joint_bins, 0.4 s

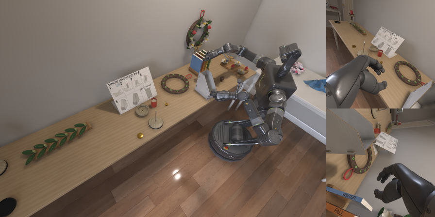R joints 80 53 -58 109 51 -71 -15, 580 -257 1080, 56 -43 -70, 62 79 1, 25, tips 15 28 124, 24 68 125, 6 69 125, -10 40 66, -21 39 59. L joints 59 75 -35 130 64 -62 101, 470 232 1116, 37 -70 -62, -88 -47 0, 24, tips 15 -27 124, 24 -66 126, 7 -67 126, -10 -40 66, -21 -39 59. Torso joints 271. Base. Camera 670 1165 1961, 13 -61 -78, -96 -26 4

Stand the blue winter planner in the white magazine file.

125 139 134 94 148 152 87 58 127 119 131 129 130 129 128 130 130 128 128 129 128 128 129 128 128 128 128 128 128 128 65 128 128 128 128 128 128 128 128 128 128 128 128 128 128 128 128 128 128 128
